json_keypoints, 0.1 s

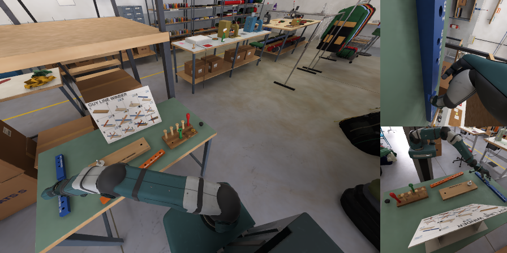R 536 679 35, 80 21 -56, -25 97 0, 32, tips 15 14 124, 15 79 126, 6 43 74. Base. Head -25 47. Camera 12 139 753, 62 -29 -73, -43 -90 0
{"arm": {"points": [439.5, 654.3, 101.5, 542.5, 654.4, 34.7, 529.6, 704.3, 34.7], "thumb": [14.9, 14.5, 124.1], "index": [15.1, 78.9, 125.5], "middle": [6.2, 43.3, 74.2]}, "base": [0.0, 0.0, 0.000], "head": [-0.444, 0.815]}

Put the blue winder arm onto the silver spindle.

{"arm": {"points": [453.1, 657.2, 91.4, 556.0, 655.8, 24.6, 543.8, 705.7, 24.6], "thumb": [14.9, 14.4, 124.1], "index": [15.1, 79.0, 125.5], "middle": [6.2, 43.3, 74.3]}, "head": [-0.442, 0.815]}
